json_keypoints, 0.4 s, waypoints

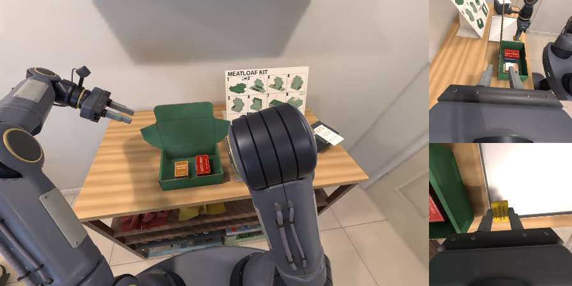R 429 -174 49, 0 0 -100, 0 -100 0, 35. L 551 214 260, -1 -82 -57, -100 0 2, 35. Base. Head -8 47. Camera 52 -10 624, 67 -10 -73, -14 -99 0
{"right": {"points": [428.5, -174.0, 169.2, 429.0, -146.7, 49.2, 429.0, -202.0, 49.3]}, "left": {"points": [552.2, 312.3, 328.5, 523.3, 213.7, 260.7, 578.2, 213.5, 259.8]}, "base": [0.0, 0.0, 0.000], "head": [-0.140, 0.821]}

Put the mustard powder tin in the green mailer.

{"right": {"points": [435.0, -136.3, 234.4, 435.4, -110.6, 114.2, 435.5, -163.3, 114.5]}, "left": {"points": [552.0, 312.3, 328.5, 523.2, 213.7, 260.7, 578.0, 213.5, 259.8]}, "base": [0.0, -0.1, 0.000]}
